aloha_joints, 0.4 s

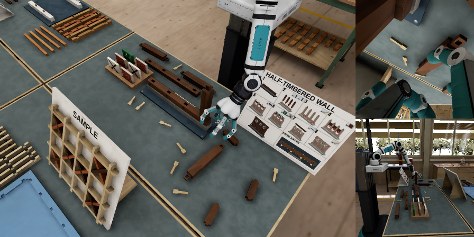R joints -36 58 96 -86 29 57, 639 275 140, 58 -17 -80, 48 87 16, 95, tips 0 28 100, 41 -13 147, 39 53 147, -43 59 147, -57 -18 147. Torso joints 863. Base. Camera 1174 564 1007, -43 -41 -81, -68 73 -1
[-0.631, 1.006, 1.668, -1.503, 0.501, 0.996, 0.60, 0.000, 0.028, 0.100, 0.041, -0.013, 0.147, 0.039, 0.053, 0.147, -0.043, 0.059, 0.147, -0.057, -0.018, 0.147, 0.863, 0.000, 0.000, 0.000]

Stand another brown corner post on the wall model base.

[-0.578, 1.155, 1.362, -1.092, 0.451, 1.191, 0.60, 0.000, 0.028, 0.100, 0.041, -0.013, 0.147, 0.039, 0.053, 0.147, -0.043, 0.059, 0.147, -0.057, -0.018, 0.146, 0.863, 0.000, 0.000, 0.000]
